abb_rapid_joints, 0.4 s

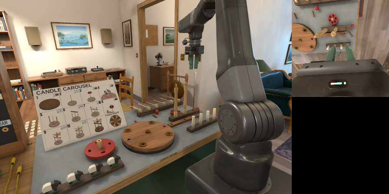R joints 25 31 64 0 85 -26, 517 -284 1197, 0 1 -100, 1 -100 -1, 30. Torso joints 531. Base. Camera -129 443 1319, 82 -49 -31, -53 -85 -4
MoveAbsJ [25.0,31.3,64.2,0.3,84.9,-25.6], vmax, fine, tool0;
g_MoveTo 30.0;
Set_torso [531.5];
Set_base [0.0,0.0,0.0];

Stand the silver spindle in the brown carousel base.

MoveAbsJ [28.1,37.3,55.7,0.1,87.0,-28.6], vmax, fine, tool0;
Set_base [0.1,0.0,0.0];
